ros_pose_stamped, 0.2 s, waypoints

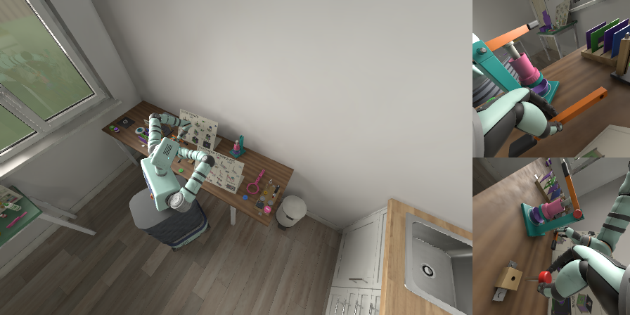R 330 245 124, 34 -1 -94, 3 100 0, 11, tips 13 23 104, 13 54 105, 6 38 53. L 345 518 54, -7 35 -94, 90 43 9, 7, tips 12 -29 105, 17 -48 106, 3 -50 105. Base. Camera 159 -731 1370, 33 47 -82, 83 -55 2
right_pose: {position: {x: 0.3304, y: 0.2448, z: 0.1243}, orientation: {x: 0.015, y: 0.984, z: -0.003, w: 0.175}}
right_gripper: {position: 0.0106}
right_thumb: {thumb_x: 0.0129, thumb_y: 0.0227, thumb_z: 0.1043}
right_index: {index_x: 0.0131, index_y: 0.0540, index_z: 0.1054}
right_middle: {middle_x: 0.0056, middle_y: 0.0379, middle_z: 0.0529}
left_pose: {position: {x: 0.3453, y: 0.5177, z: 0.0544}, orientation: {x: -0.517, y: -0.837, z: -0.130, w: 0.124}}
left_gripper: {position: 0.0074}
left_thumb: {thumb_x: 0.0120, thumb_y: -0.0294, thumb_z: 0.1047}
left_index: {index_x: 0.0167, index_y: -0.0485, index_z: 0.1057}
left_middle: {middle_x: 0.0034, middle_y: -0.0503, middle_z: 0.1054}
base: {forward: 0.0000, left: 0.0000, turn_left: 0.000}

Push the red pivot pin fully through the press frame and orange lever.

right_pose: {position: {x: 0.3250, y: 0.2350, z: 0.1327}, orientation: {x: 0.019, y: 0.984, z: -0.004, w: 0.174}}
right_gripper: {position: 0.0000}
right_thumb: {thumb_x: 0.0138, thumb_y: 0.0333, thumb_z: 0.1014}
right_index: {index_x: 0.0147, index_y: 0.0428, index_z: 0.1021}
right_middle: {middle_x: 0.0055, middle_y: 0.0374, middle_z: 0.0536}
left_pose: {position: {x: 0.3502, y: 0.5142, z: 0.0662}, orientation: {x: -0.524, y: -0.833, z: -0.130, w: 0.123}}
left_gripper: {position: 0.0000}
left_thumb: {thumb_x: 0.0150, thumb_y: -0.0436, thumb_z: 0.0997}
left_index: {index_x: 0.0168, index_y: -0.0366, index_z: 0.1018}
left_middle: {middle_x: 0.0037, middle_y: -0.0476, middle_z: 0.1038}
base: {forward: 0.0001, left: -0.0001, turn_left: 0.000}
